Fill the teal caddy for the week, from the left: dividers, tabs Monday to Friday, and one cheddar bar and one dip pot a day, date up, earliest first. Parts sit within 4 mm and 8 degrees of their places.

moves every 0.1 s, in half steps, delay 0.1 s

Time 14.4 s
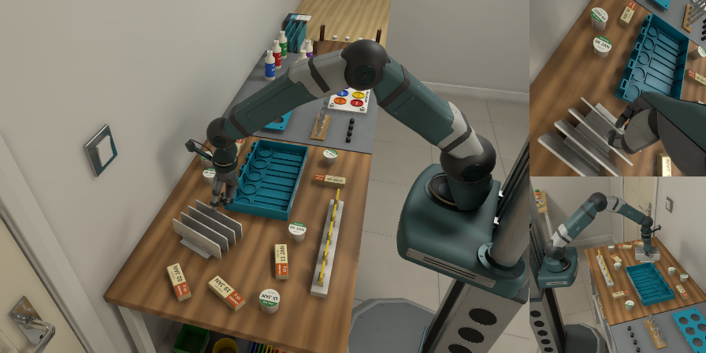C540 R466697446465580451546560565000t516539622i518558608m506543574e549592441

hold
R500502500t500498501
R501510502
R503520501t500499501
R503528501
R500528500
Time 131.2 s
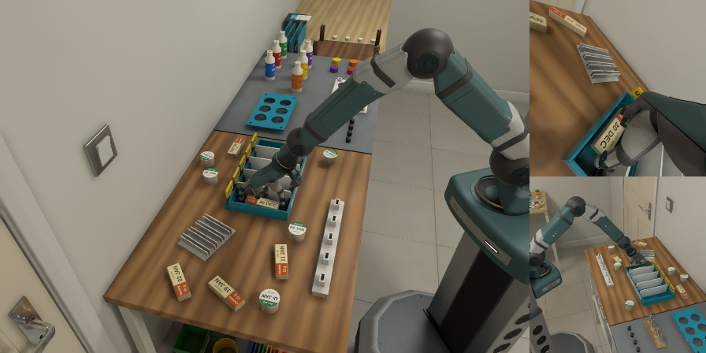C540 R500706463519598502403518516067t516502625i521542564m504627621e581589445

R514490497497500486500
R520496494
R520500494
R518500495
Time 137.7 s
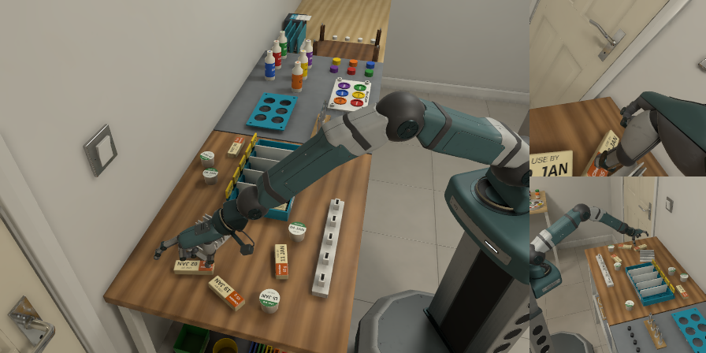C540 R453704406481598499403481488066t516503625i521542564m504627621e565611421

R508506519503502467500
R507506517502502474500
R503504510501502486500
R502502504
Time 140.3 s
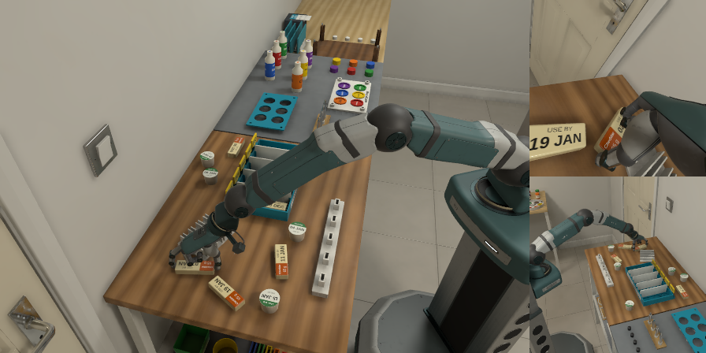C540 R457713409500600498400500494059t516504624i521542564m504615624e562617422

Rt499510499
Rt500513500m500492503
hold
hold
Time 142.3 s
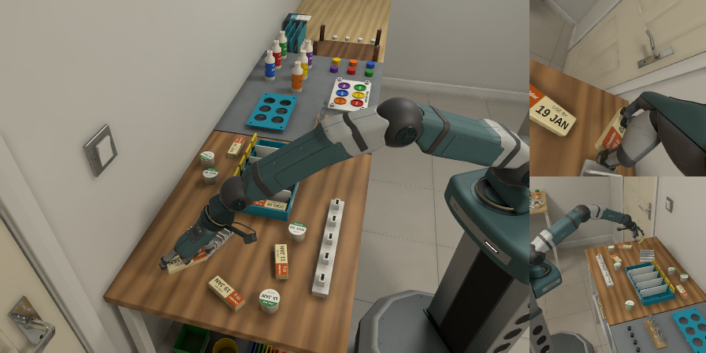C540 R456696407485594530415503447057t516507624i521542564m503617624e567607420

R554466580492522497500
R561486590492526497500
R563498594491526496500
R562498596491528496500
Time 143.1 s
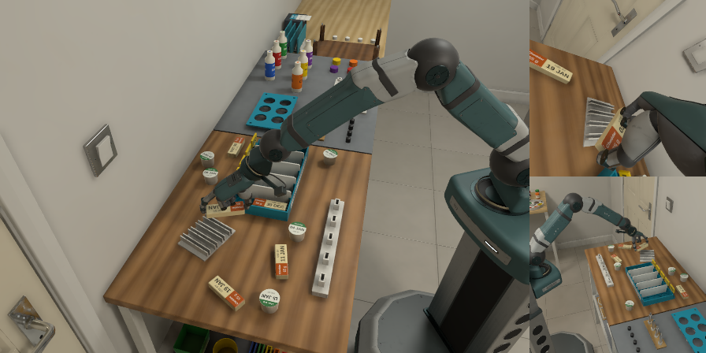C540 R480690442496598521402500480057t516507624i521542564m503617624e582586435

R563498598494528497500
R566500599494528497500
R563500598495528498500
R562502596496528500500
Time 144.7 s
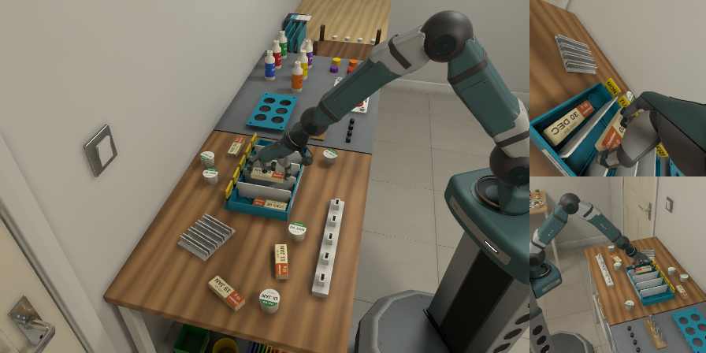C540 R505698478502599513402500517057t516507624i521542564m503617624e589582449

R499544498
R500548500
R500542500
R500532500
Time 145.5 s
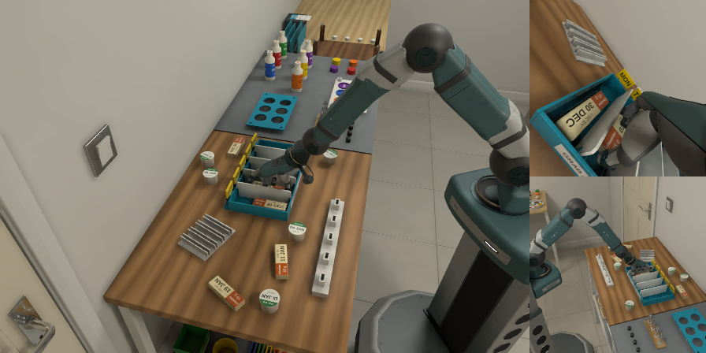C540 R505711478500599515401498517057t516507624i521542564m503617624e583588451

hold
Rt501490500m500511496
Rt502487500m500514494
Rt502486499m500515493
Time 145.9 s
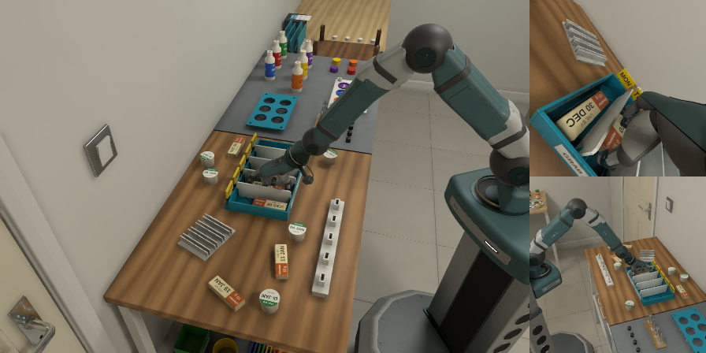C540 R505711478500599515401497517064t516503624i521542564m503621623e583588451

Rt500496499m500505498
Rt499504500m501498501
Rt499507501m501496502
Rt499506501
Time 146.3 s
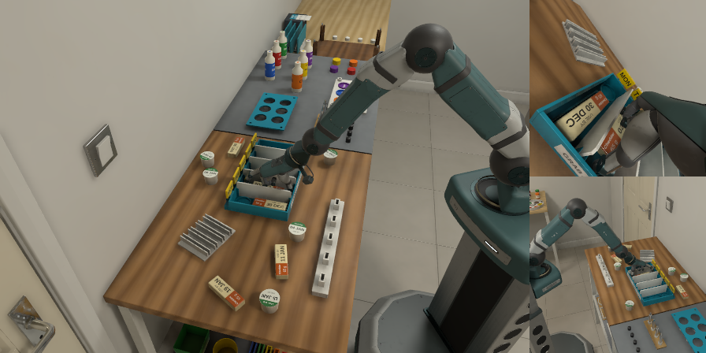C540 R505711478500599515401497517073t517497624i521542564m504629619e583588451

hold
Rm500499501
Rt500501500
Rt500501500
hold
R500498500499500498500
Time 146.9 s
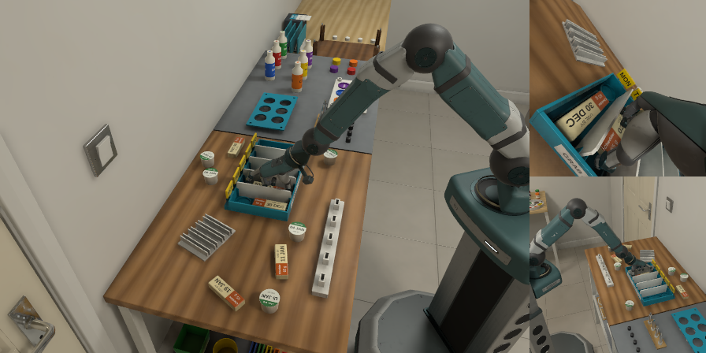C540 R505711478500599515401497517067t516502625i521542564m504627621e583588451

R498492501496500488500
R496484500492500480500
R494478501489500470500
R495474503487500466500
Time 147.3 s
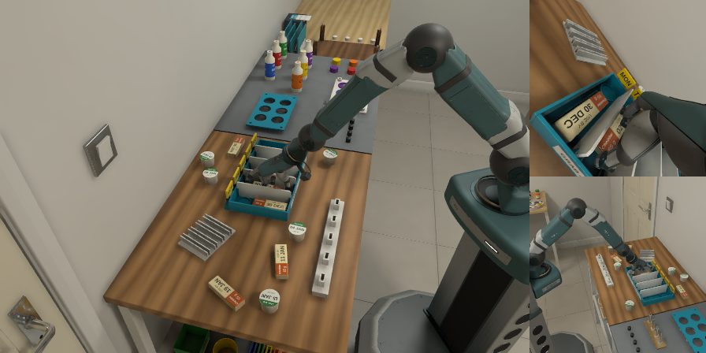C540 R504709478510599511402508517067t516503625i521542564m504627621e583588451

R503480501491500473500
R512488496494500485500
R518496495
R520498494
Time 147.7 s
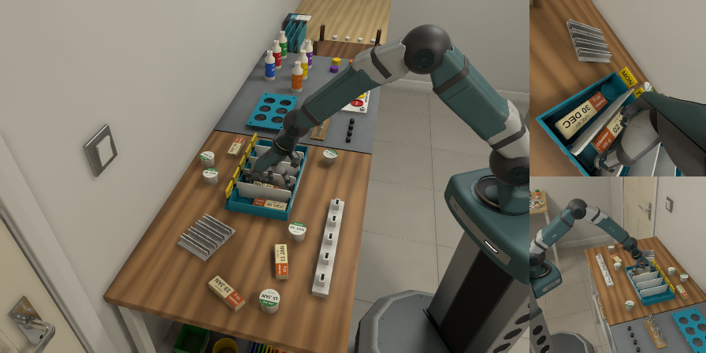C540 R506705478525597505404524516067t516503625i521542564m504627621e583588451

R518500495
R518500495
R518500495
R514500497
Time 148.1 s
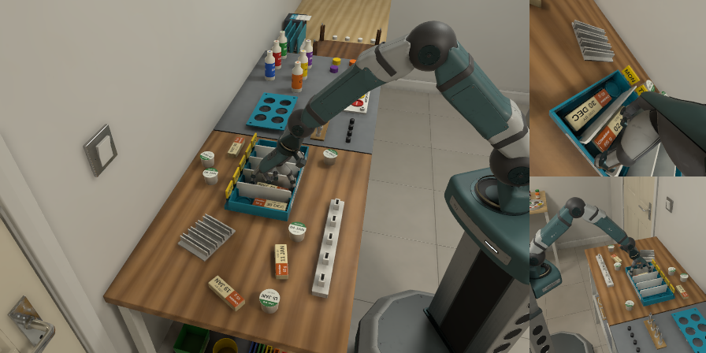C540 R510705477525597505404524516067t516503625i521542564m504627621e585586451

R508500498
hold
hold
hold
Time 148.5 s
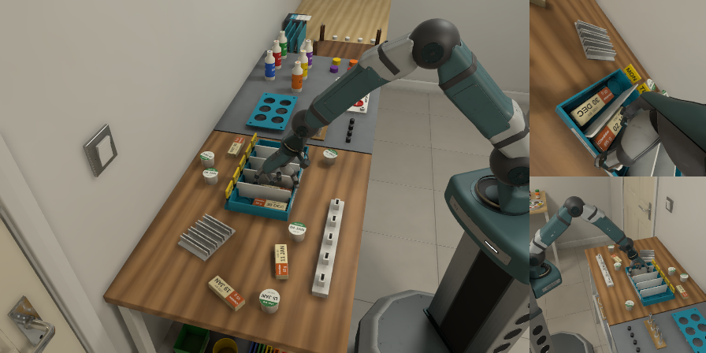C540 R511705476525597505404524516067t516503625i521542564m504627621e586586451

R496494502
R493482504
R492454502
R498430496
R510426468500494500500
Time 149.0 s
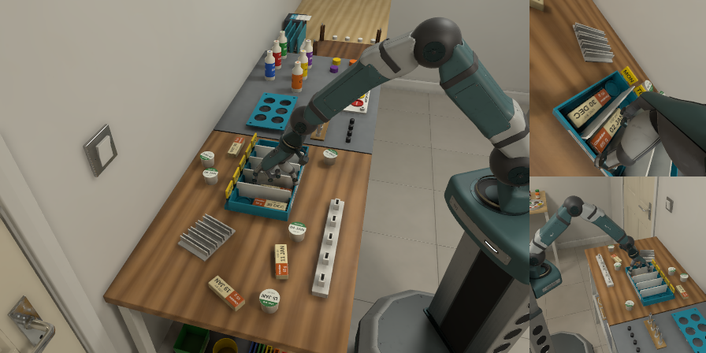C540 R510699477525597505404524516067t516503625i521542564m504627621e589582449

R522440434501488502500
R530456407501482502500
R533468395502480504500
R534476389502478504500
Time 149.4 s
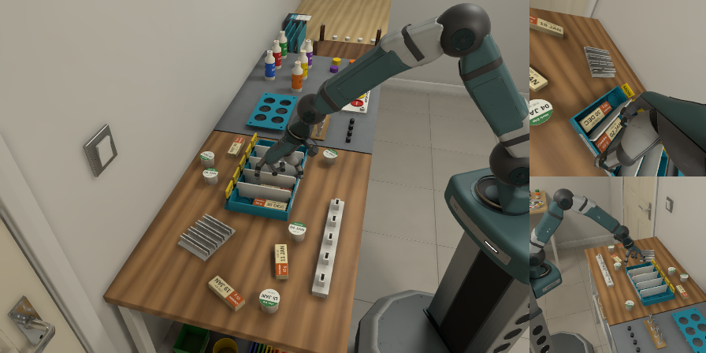C540 R515687463523597508403523507067t516503625i521542564m504627621e599573441

R534482385499478503500
R535488382499478503500
R535494382499476503500
R535496382497476504500
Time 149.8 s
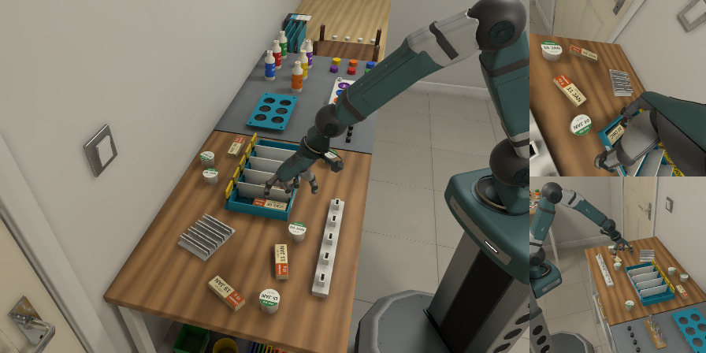C540 R522684440519597512402520491067t516503625i521542564m504627621e607568432

R535500382497478504500
R534500380497478504500
R536502379496476502500
R536502379495476503500
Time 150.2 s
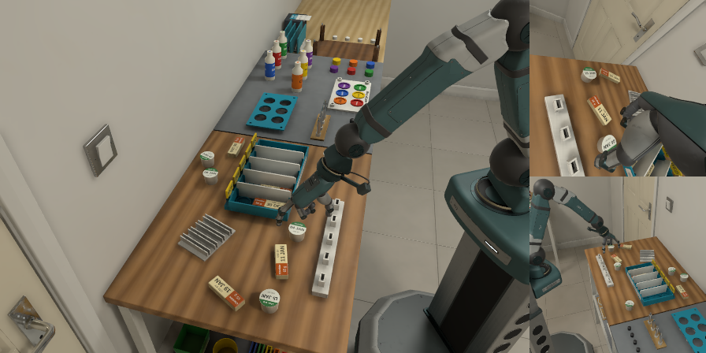C540 R529683417514598514405517475067t516503625i521542564m504627621e613566426

R535502382495478503500
R534500380495478503500
R536500379495476503500
R536502379495476503500
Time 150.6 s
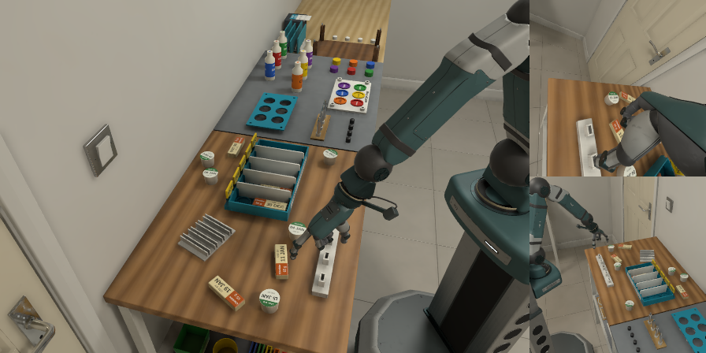C540 R536684395509599513410514459067t516503625i521542564m504627621e616565420

R537502381495476503500
R535502382495478503500
R534500389494480501500
R526500412496484500500
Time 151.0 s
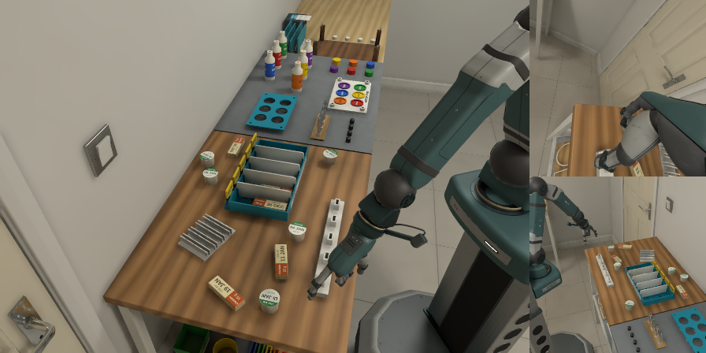C540 R543684372505599511418511444067t516503625i521542564m504627621e616566414

R518500441496490502500
R510502468498494501500
hold
hold
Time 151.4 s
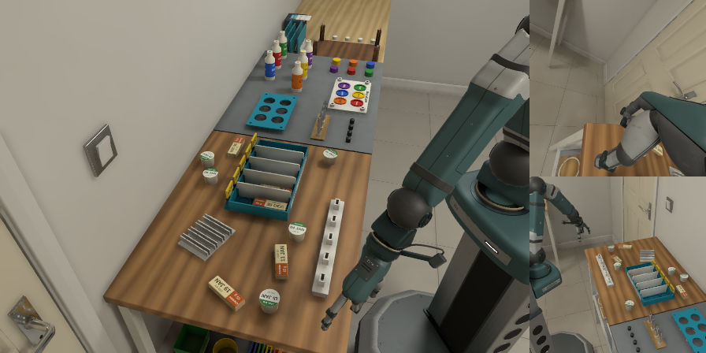C540 R546684362504599510422510438067t516503625i521542564m504627621e616566412

hold
hold
B499500495
B498500487
B496500476
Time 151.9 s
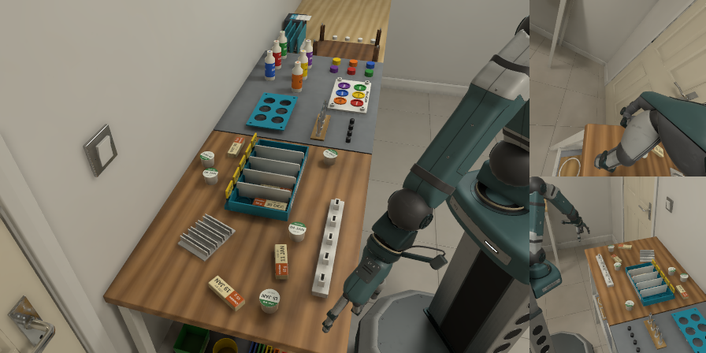C540 R546684362504599510421510439067t516503625i521542564m504627621e616567412

B495500466
R499500503 B493500457
B492500449
B490501441
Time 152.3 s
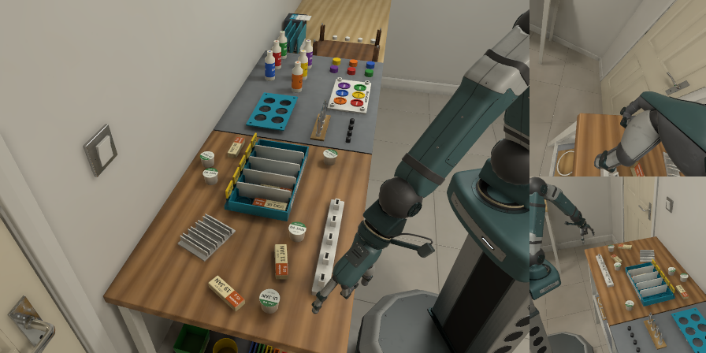C540 R541684375505599510416510447067t516503625i521542564m504627621e616567418

B489501434
B488501429
B487501424
R499500503500502500500 B486501419
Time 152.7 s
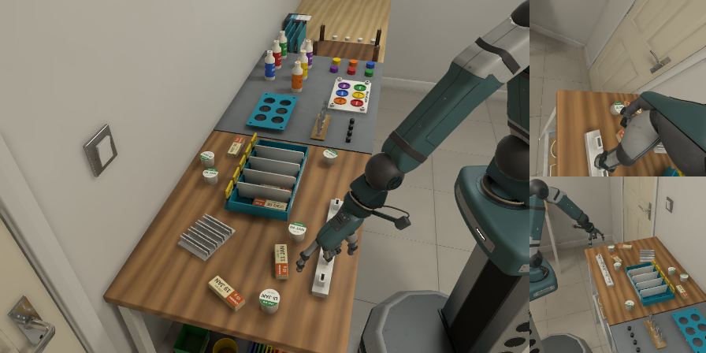C540 R537684399507599508407510464067t516503625i521542564m504627621e619567427

B486501416
B486501415
B486501414
B486501415
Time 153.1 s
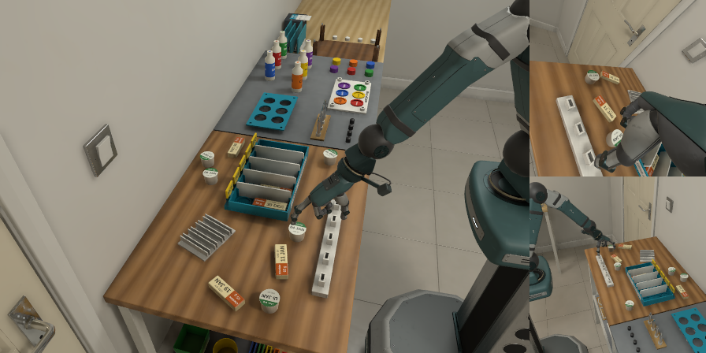C540 R537684430509599506401510488067t516503625i521542564m504627621e624567438

B486501417
B487501420
B488501425
B488501430
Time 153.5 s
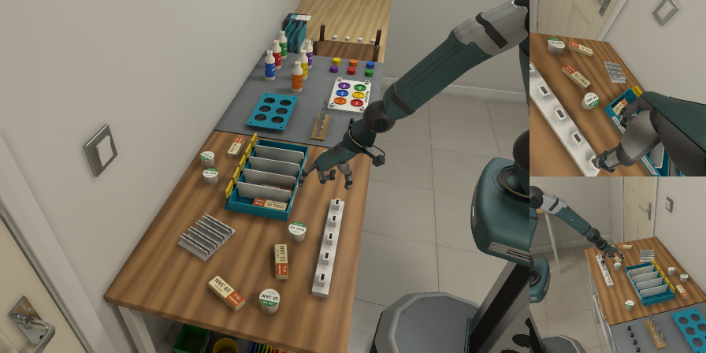C540 R546684459510599504401510512067t516503625i521542564m504627621e631567446

B489501436
R500498500 B490501442
R499498498 B492501451
B493501460
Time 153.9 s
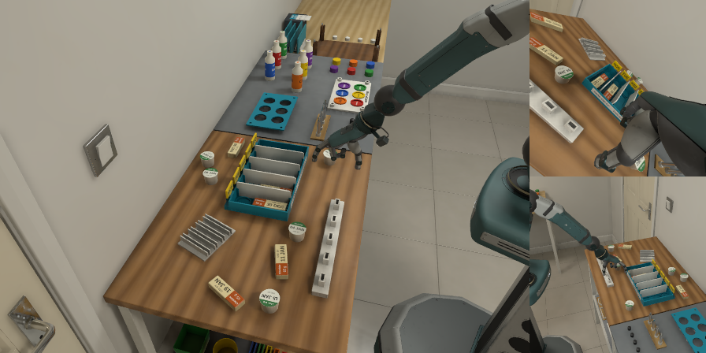C540 R556684480511599502405510530067t516503625i521542564m504627621e638566451

B495501469
B497500478
B498500488
R499502498500498500500 B503500494
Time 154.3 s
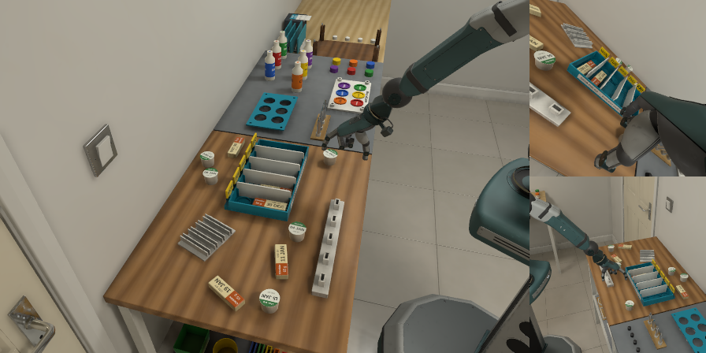C540 R562684488511599501408509537067t516503625i521542564m504627621e641566453

B514500490
R498500501500500500500 B530500480
B544499468
R497502506 B555498459
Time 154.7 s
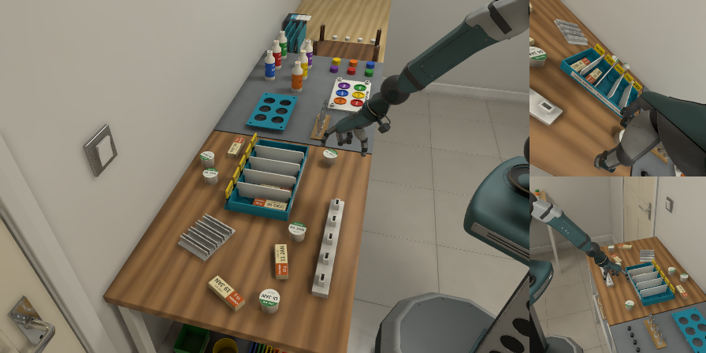C540 R559684497510599501409509540067t516503625i521542564m504627621e635566462

B560498455
B561498457
B557498460
B548498465
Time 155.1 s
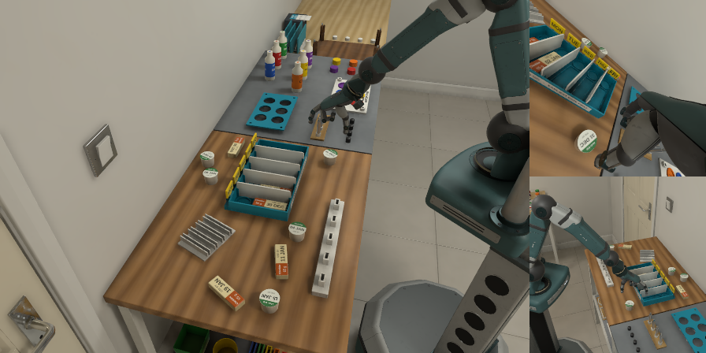C540 R551684530511599500414509551067t516503625i521542564m504627621e622566485

B535499474
B520500487
R502498495
hold
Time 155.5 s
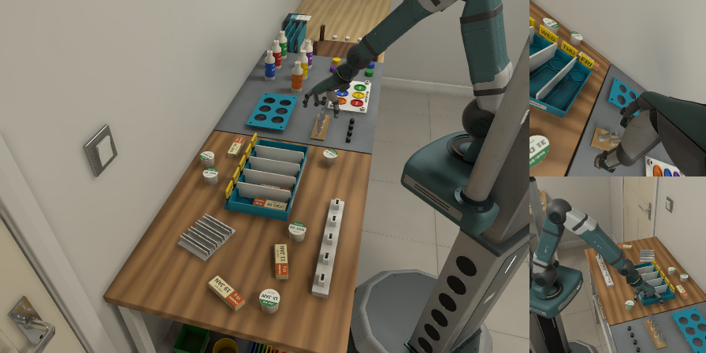C540 R549684547511599499418510556067t516503625i521542564m504627621e618566495

hold
hold
hold
hold
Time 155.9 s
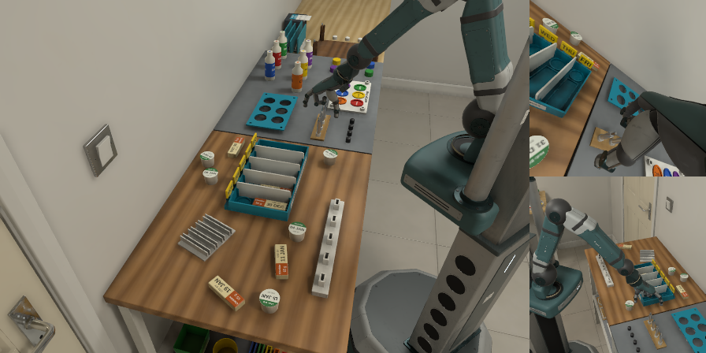C540 R549684546511599499418509556067t516503625i521542564m504627621e618567495

hold
hold
R486504496495506503500
R469508489489514506500
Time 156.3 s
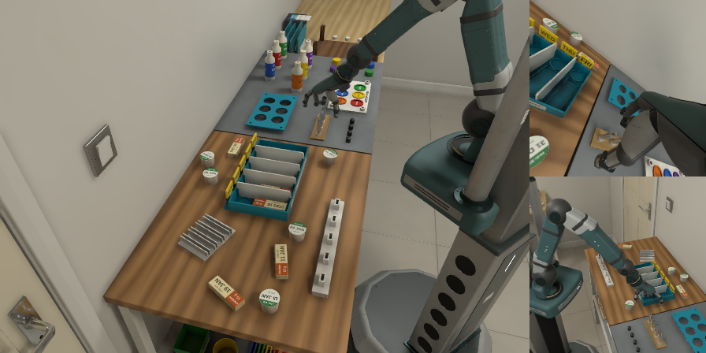C540 R549684546510599499418509556067t516503625i521542564m504627621e618567495

R452512482484522508500
R441514479481528510500
R434514478479530511500
R432514477479532511500
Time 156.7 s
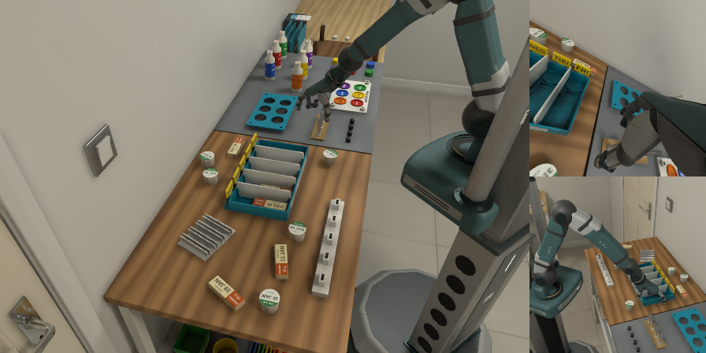C540 R539686542503599485427512568067t516503625i521542564m504627621e611570497

R432512477479532511500
R432512479479532511500
R431512480479532511500
R429510481480532508500
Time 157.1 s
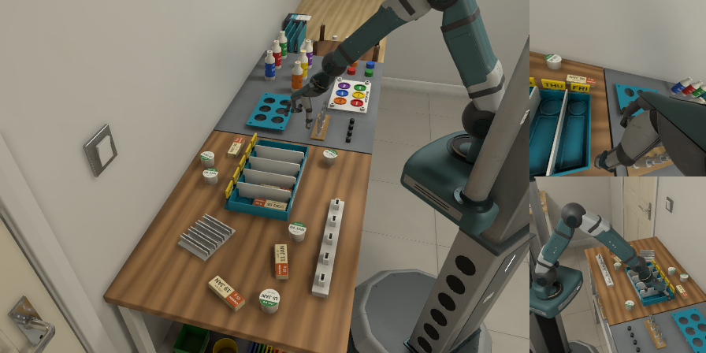C540 R524689538491595471443519580067t516503625i521542564m504627621e603575499

R430510483480532508500
R430510483480532508500
R429510485480532508500
R429510485479532507500
